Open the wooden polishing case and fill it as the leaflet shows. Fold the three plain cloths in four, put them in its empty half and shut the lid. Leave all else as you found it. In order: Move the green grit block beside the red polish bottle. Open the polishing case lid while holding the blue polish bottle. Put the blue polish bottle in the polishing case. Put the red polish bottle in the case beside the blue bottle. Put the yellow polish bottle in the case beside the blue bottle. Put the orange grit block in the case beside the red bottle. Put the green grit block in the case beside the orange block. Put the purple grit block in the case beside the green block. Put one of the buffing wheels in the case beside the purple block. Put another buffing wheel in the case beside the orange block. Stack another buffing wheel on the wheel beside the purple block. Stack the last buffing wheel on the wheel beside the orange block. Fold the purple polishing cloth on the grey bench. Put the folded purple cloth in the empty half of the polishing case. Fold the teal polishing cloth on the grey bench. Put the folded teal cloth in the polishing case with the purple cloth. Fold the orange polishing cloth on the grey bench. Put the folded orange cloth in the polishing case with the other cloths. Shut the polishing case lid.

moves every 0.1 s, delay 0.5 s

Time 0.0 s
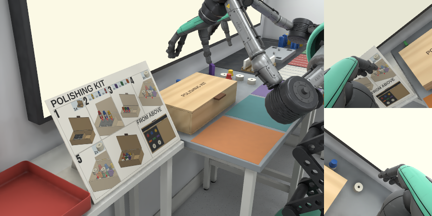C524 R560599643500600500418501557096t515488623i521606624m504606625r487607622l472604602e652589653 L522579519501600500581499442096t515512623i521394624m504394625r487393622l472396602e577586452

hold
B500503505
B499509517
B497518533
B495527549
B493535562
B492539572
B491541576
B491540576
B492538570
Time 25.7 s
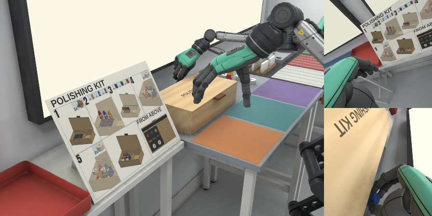C524 R520636630464591523437495422015t515531624i524562626m506560625r490541557l479541551e632594630 L534581448496600501596504472092t515505625i521400625m504398625r488397622l472398603e611578389

R502478501 L494503555502507505500t500486501i500507501m500505501l500503501
R502478499 L494504555502507505500t500499499i500502499m500504500r500505500l500501501
R502477500 L494505555502508504500t500500499i500502499m500505500l500502501
R502477500 L496507554503508505500t500504499i500500499m500504500r500505500l500504502
R502477501 L504513550504508507500t500500499i500503500m500505500r500503500
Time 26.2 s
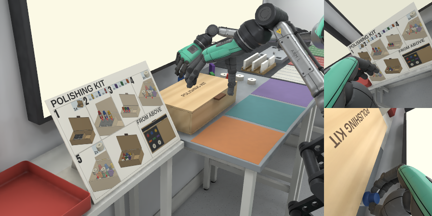C524 R521629629464591523437495423015t515531624i524562626m506560625r490543556l478542551e634591632 L530582475488599506591513461082t515500625i521405626m504402625r488404622l473403606e592588403

R503477501 L512520546506508508500t500496500i500505500m500505500r500504500l500505502
R506479502500501500500 L518526543508509509500m500505500
R509482503500503500500 L520528541508509509500t500494500i500503500m500502500r500504500l500504501
R514488507500505500500 L521530542508509509500t501483499i500509500m500505499
R519494511500507500500 L521530542508510509500t500497500i500505500m500505500r500505500l500503500
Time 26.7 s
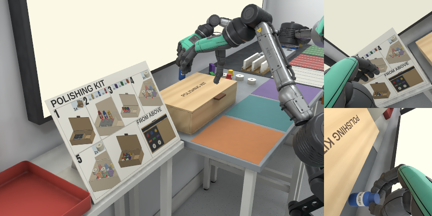C524 R522619629464591523437495422015t515531624i524562626m506560625r490543556l478542551e634588632 L528585499482598511585521451074t515497625i521408625m504407626r488410622l473407608e580593418

R523497513500508500500 L521530542509510509500t500499500m500505500l500503500
R524497513500509500500 L521530542509509510500t500499500i500502500r500505500l500504500
R523496513500508500500 L521530542509509510500t499500500i500502500m500502500r500502500l500501500
R523496513500508500500 L521531542508509509500t500497500i500503500r500504500l500504500e516526514
R523497513500508500500t500513497i499494498 L520531541508509509500t501487498i500508499m500505499
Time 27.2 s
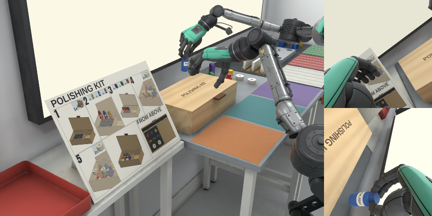C524 R526611631465591525433495426015t515531624i524562626m506560625r490543556l478542551e639584635 L536598522471592526572539443054t516485624i521417625m504414625r488414622l473413610e584606423

R523496513500509500500 L520530540508509509500t500498500i500503500m500505500r500503500
R523497513500508500500t501513496i499493497m500493497 L519528536507508508500t500495500i500503500m500502500l499502500
R523496513500508500500 L516525530507506506500t499505501i500498501m500502501
R523497512499508499500 L514523524506503505500m500501500
R523496512499509499500 L513521521506502504500i500499500
